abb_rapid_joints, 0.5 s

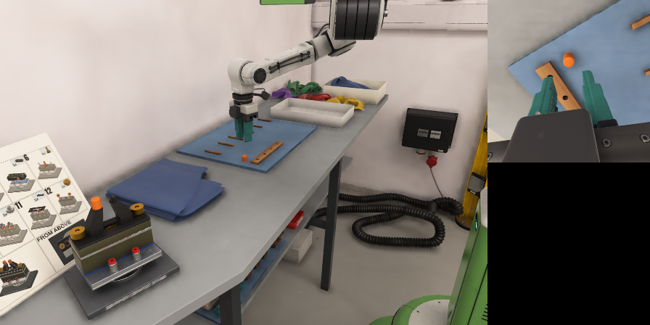R joints 73 78 -116 131 63 -79 -7, 696 -90 954, 0 0 -100, 95 -32 0, 33. Torso joints 550. Base. Camera 99 901 1397, 47 -77 -42, -86 -51 -3
MoveAbsJ [73.1,77.7,-116.4,131.5,62.8,-79.5,-7.4], vmax, fine, tool0;
g_MoveTo 33.1;
Set_torso [550.1];
Set_base [0.0,0.0,0.0];

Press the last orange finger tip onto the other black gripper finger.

MoveAbsJ [72.4,74.5,-120.8,127.2,58.1,-76.7,-8.2], vmax, fine, tool0;
Set_torso [552.2];
Set_base [0.1,0.0,0.0];
